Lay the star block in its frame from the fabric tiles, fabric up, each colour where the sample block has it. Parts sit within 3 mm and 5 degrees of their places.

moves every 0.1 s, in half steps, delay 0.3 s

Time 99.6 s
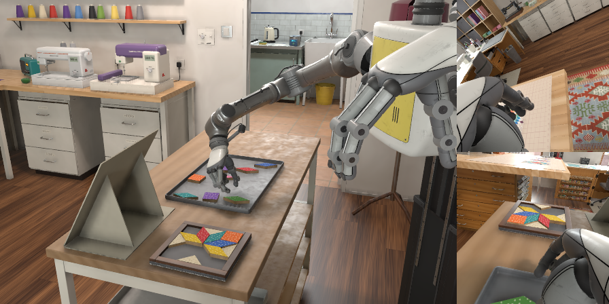C520 R505651572543587478457499410027t515521623i517581624m507547580r489544571e564577645 L547543359500600500599500515104t509510633i525388635m507387635r489387631e639550352

R518500609502472498500
R518500609502470500500
R518500607502470500500
R519502605502472498500
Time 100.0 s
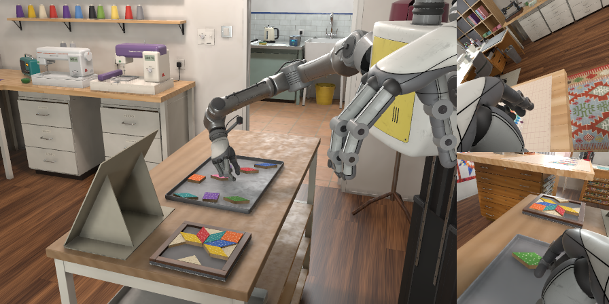C520 R509651595546588488476499403027t515521623i517581624m507547580r489544571e565573647 L547543359500600500599500515104t509510633i525388635m507387635r489387631e639550352

R518504598502474498500e481496493
R516506586502478500500e481496493
R513506569502480500500
R512510551502484498500
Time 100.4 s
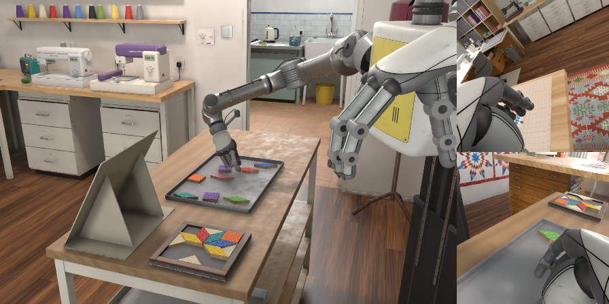C520 R512651619547588497496499400027t515521623i517581624m507547580r489544571e564571647 L547543359500600500599500515104t509510633i525388635m507387635r489387631e639550352

R507510530502490498500
R504506513
R504502503502498500500
hold
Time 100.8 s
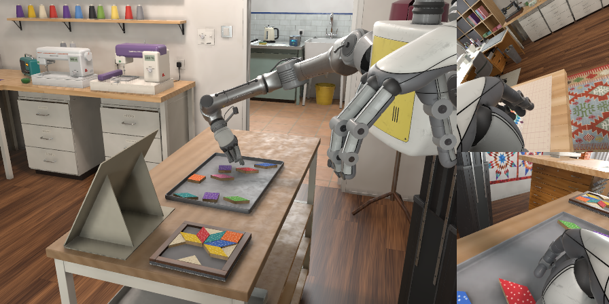C520 R515653634547588504510499401027t515521623i517581624m507547580r489544571e561571645 L547543359500600500599500515104t509510633i525388635m507387635r489387631e639550352

R502498500
hold
R504500499
R516506489
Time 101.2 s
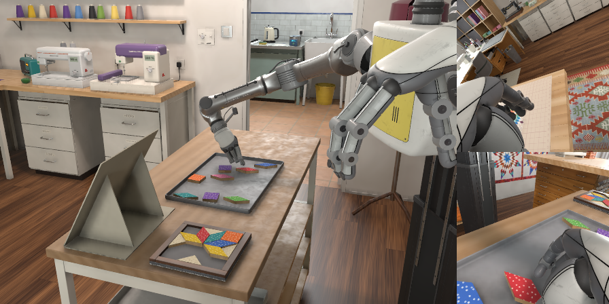C520 R515654636547588506512500401027t515521623i517581624m507547580r489544571e560572645 L547543359500600500599500515104t509510633i525388635m507387635r489387631e639550352

R528514480
R525518482
R516520489
R507518493
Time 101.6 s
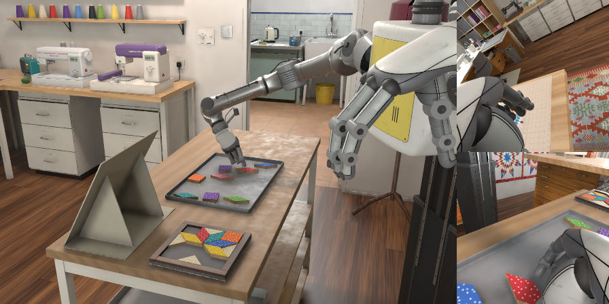C520 R517655634547588506512500401027t515521623i517581624m507547580r489544571e561572645 L547543359500600500599500514104t509510633i525388635m507387635r489387631e639550352

R502516498
R502508500
hold
hold
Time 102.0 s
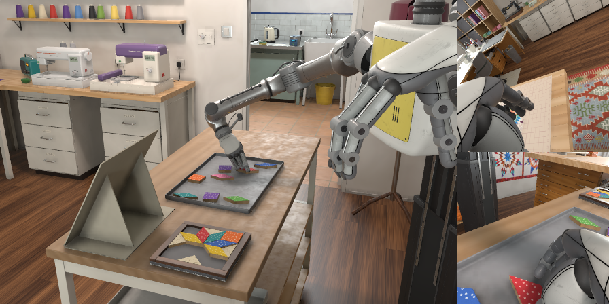C520 R520659632547588506512500401027t515521623i517581624m507547580r489544571e564574646 L547543359500600500599500515104t509510633i525388635m507387635r489387631e639550352

hold
hold
hold
hold
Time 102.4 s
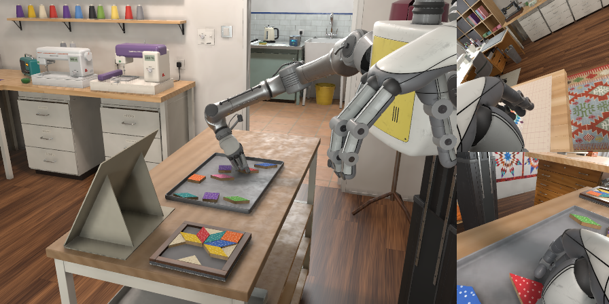C520 R520660632547588506512500401027t515521623i517581624m507547580r489544571e564574646 L547543359500600500599500515104t509510633i525388635m507387635r489387631e639550352

R500498498
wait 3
Rt501504500i501496500
Rt501505500i501495500
Rt501505500i501495500
Rt501505500i500495500
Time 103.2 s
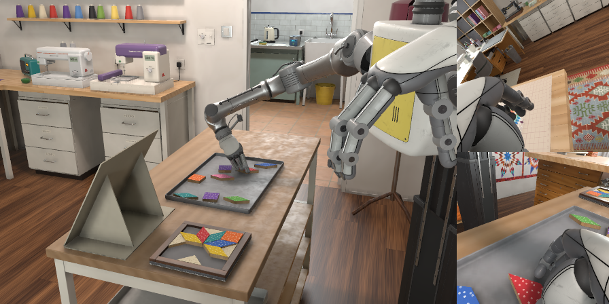C520 R519660632547588506512500401027t515521623i517581624m507547580r489544571e564574645 L547543359500600500599500515104t509510633i525388635m507387635r489387631e639550352

Rt501505500i500495500
Rt501505500i500495500
Rt500501500i500498500
Rt500503499i500497499r500500499
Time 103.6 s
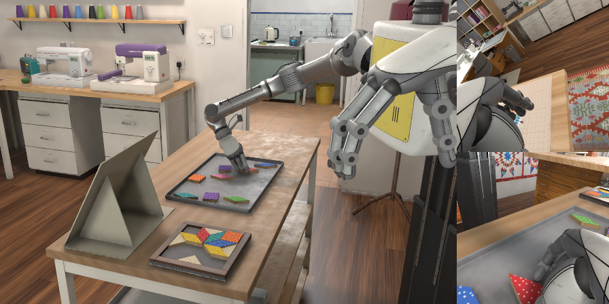C520 R519660632547588506512500401018t516526623i518574624m507547580r489544571e564574645 L547543359500600500599500515104t509510633i525388635m507387635r489387631e639550352

Rt501505498i501496498m500500497r500500497
hold
R502494500t501506499i501495499m500500497r500500497
R502482500t500504499i500496499m500500497r500500497
R501470492500502500500m500500497
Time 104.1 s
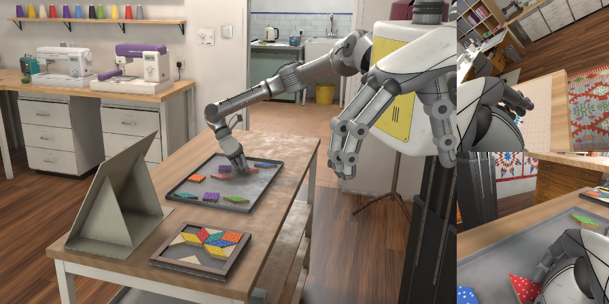C520 R519660632547588506512500401015t516528622i518572624m507547579r489544570e564574645 L547543359500600500599500515104t509510633i525388635m507387635r489387631e639550352

R496464475500508500500r500501498
R490466454500514500500
R485474433498520500500
R480484415498524502500e501494504
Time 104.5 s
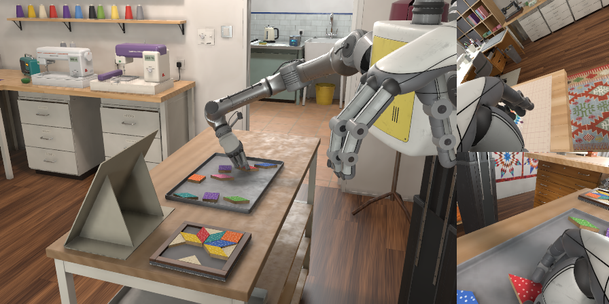C520 R519656631547588506512500401015t516529622i517572624m507547575r489544566e565572647 L547543359500600500599500515104t509510633i525388635m507387635r489387631e639550352

R478492405498526502500
R476496401500526500500i501495498
R477498399498526500500t500505499m500500499
R477498399498526502500i501494498m500500498r500500499
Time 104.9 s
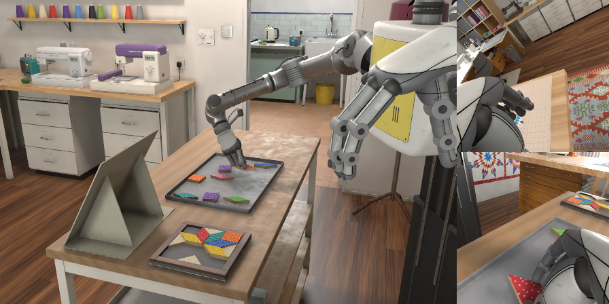C520 R516651617547588500498500400015t516529622i517572624m507547574r489545565e566569649 L547543359500600500599500515104t509510633i525388635m507387635r489387631e639550352

R479500399498526502500t501506499m500501497r500501498
R478500401498526502500r500501498
R477498399500526502500r500501498
R477498399500526502500m500500499e483522483
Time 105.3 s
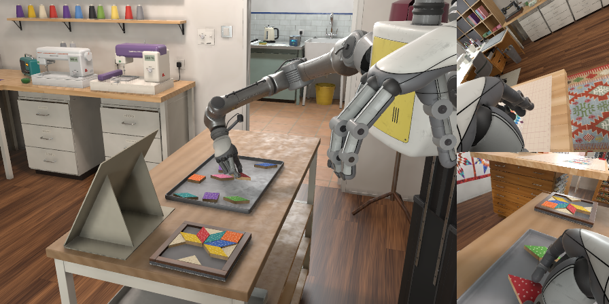C520 R511651595547588491480501402015t516529622i518572624m507547573r489545565e565572647 L547543359500600500599500515104t509510633i525388635m507387635r489387631e639550352

R477498399498526502500e481522481
R476500401498526502500e479526478
R477500399499526504500
R479500399499526504500
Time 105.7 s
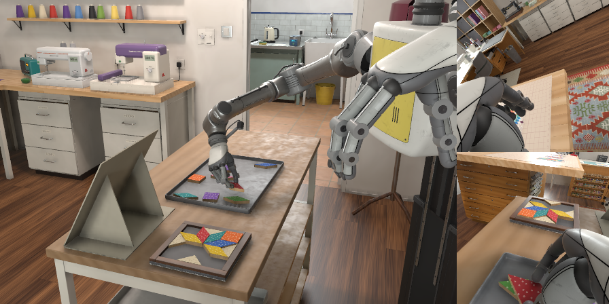C520 R506650573544588483462501408015t516529623i518572624m507548570r489546562e563577644 L547543359500600500599500515104t509510633i525388635m507387635r489387631e639550352

R477498399500526502500
R477498399500526502500
R477498399497526504500
R479500399497526504500
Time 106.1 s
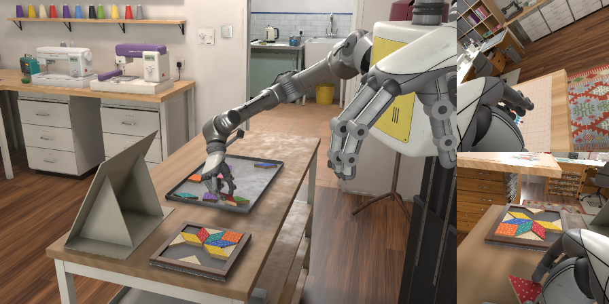C520 R501651551540588475445501416015t516529623i518572624m507548570r489546562e558583639 L547543359500600500599500515104t509510633i525388635m507387635r489387631e639550352

R479500399500526502500
R479500399500526502500
R477498399500526502500
R477498399500526502500
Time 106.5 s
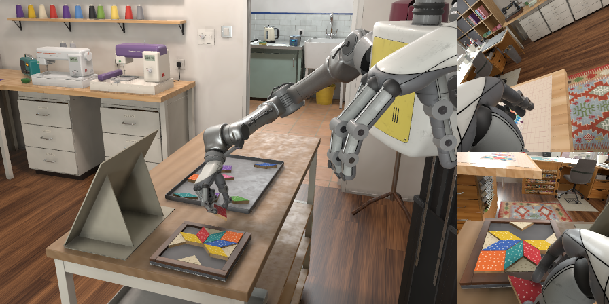C520 R495651529534588467431500428015t516529623i518572624m507548570r489546562e554594629 L547543359500600500599500515104t509510633i525388635m507387635r489387631e639550352

R478500401502524502500
R481504410501522504500
R483504422499522504500
R488506437500518502500
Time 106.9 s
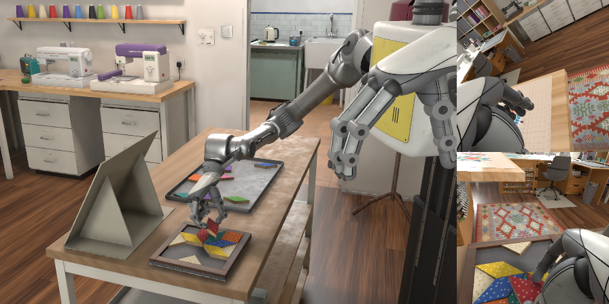C520 R490650506528588461418501442015t516529623i518572624m507548570r489546562e551608611 L547543358500600500599500515104t509510633i525388635m507387635r489387631e639550352

R492510454500514502500
R495510473
R500504490
R502500500500502500500t501505498i501495498
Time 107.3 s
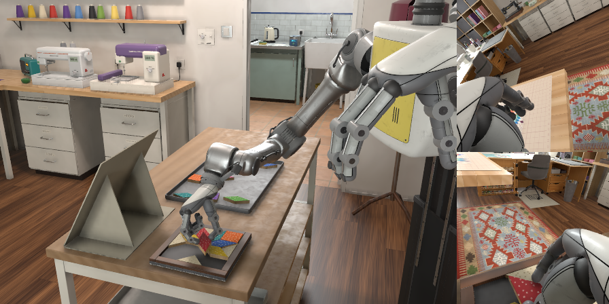C520 R486651489522588458411500455015t516529623i518572624m507548570r489546562e551618593 L547543358500600500599500515104t509510633i525388635m507387635r489387631e639550352

Rt500504499i500496499m500500501r500499501
Rm500499502r500499502
R502498500
Rm500500502r500500502
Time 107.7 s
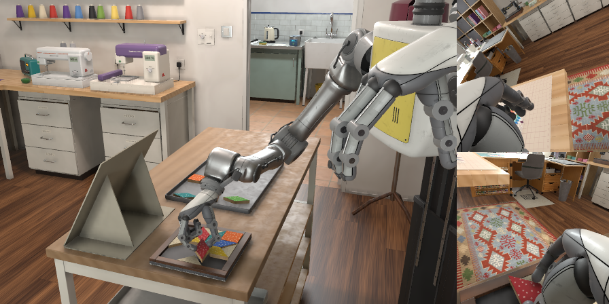C520 R485653485520588457409500458015t516529623i518572624m507548570r489546562e552620588 L547543358500600500599500515104t509510633i525388635m507387635r489387631e639550352

R499500504492502499500
R499504506487504496500
R501506504489502496500
R502506502
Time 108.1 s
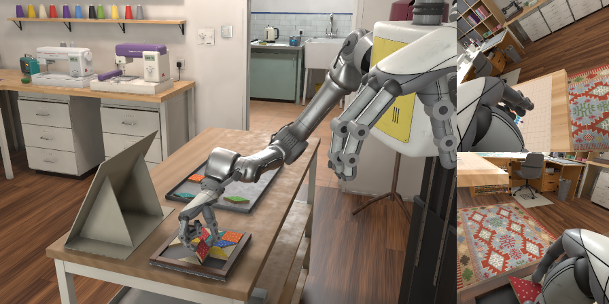C520 R485653485520588457409500459015t516529623i518572624m507547572r489545564e552620588 L547543358500600500599500515104t509510633i525388635m507387635r489387631e639550352

R503506505
R503504507
R503504507
R501504504
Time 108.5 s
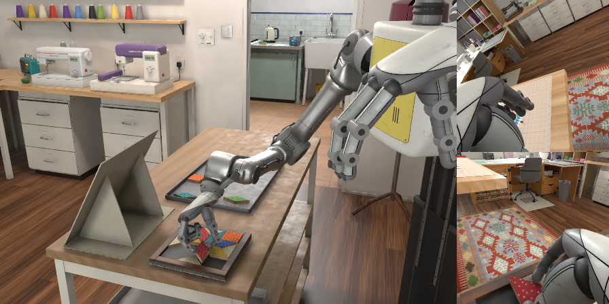C520 R485654485521584451408500460015t516529623i518572624m507548573r489545565e554621589 L547543359500600500599500515104t509510633i525388635m507387635r489387631e639550352

R502504502
R502504500
hold
hold
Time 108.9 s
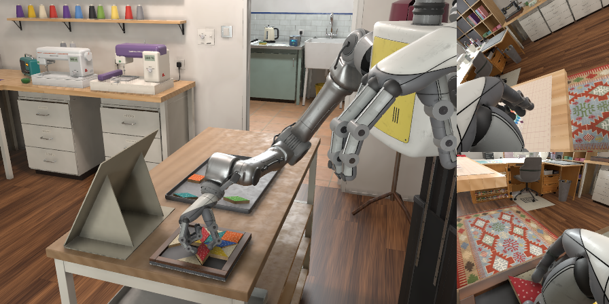C520 R485656486521584451408500460015t516529623i518572624m507548573r489545565e555621589 L547543358500600500599500515104t509510633i525388635m507387635r489387631e639550352

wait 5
R502496502t500502499i500498499
Rt500499500i500499500
Ri500501500
Rt500499500
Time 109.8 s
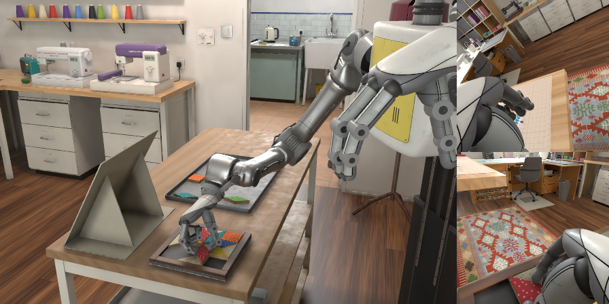C520 R485656486521584451408500460015t516529623i518572624m507548573r489545565e555621589 L547543358500600500599500515104t509510633i525388635m507387635r489387631e639550352

Rt500498500i500503500m500500501r500500501
Rt499495500i499505500m500499504r500499503
Rt499493500i499507500m500499505r500499504
Rm500500505r500499504
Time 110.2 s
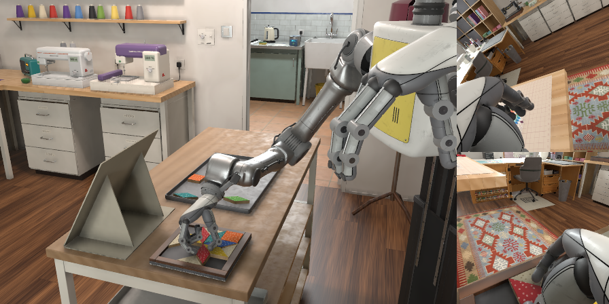C520 R485656486521584451408500460016t516528623i517573624m507548573r489545565e555621589 L547543358500600500599500515104t509510633i525388635m507387635r489387631e639550352

Ri500503499r500499503
Rm500500502
R502492502
R502482502r500500501
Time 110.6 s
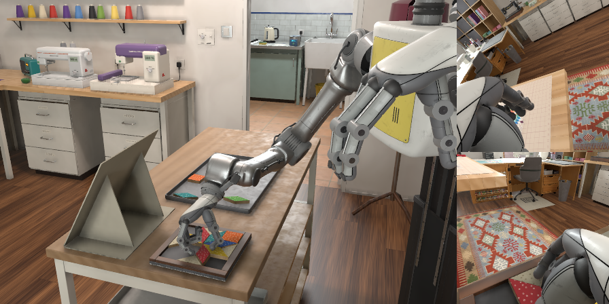C520 R485656486521584451408500460025t515522623i517580624m507547578r489544569e555621589 L547543358500600500599500515104t509510633i525388635m507387635r489387631e639550352

R500478514500496500500
R500478535502490500500
R500482557502482500500
R499488577500474500500
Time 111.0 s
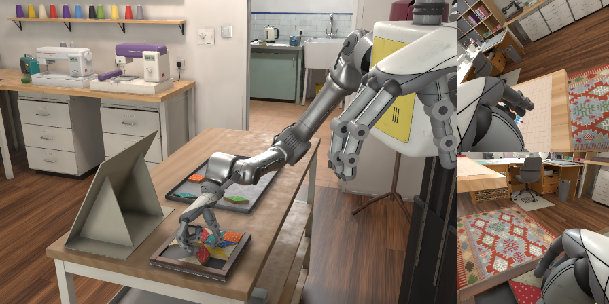C520 R485654486521584451408499460027t515521623i517581623m507547580r489543571e554621589 L547543358500600500599500515104t509510633i525388635m507387635r489387631e639550352

R499494591500470500500
R499496601502468500500
R499496603502468500500
R499498603502468500500
